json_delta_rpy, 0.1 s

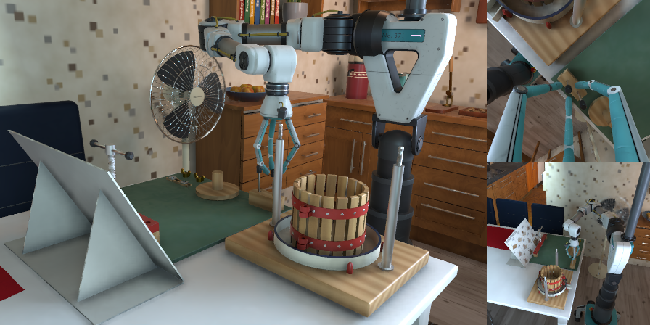R 321 -223 889, 0 0 -100, 26 -96 0, 31, tips 0 -22 200, 19 11 199, -19 11 200. Base. Camera 1263 419 1234, -75 -60 -28, -63 78 2

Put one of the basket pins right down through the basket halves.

{"arm": {"position": {"x": -0.2, "y": 0.4, "z": -0.4}}}
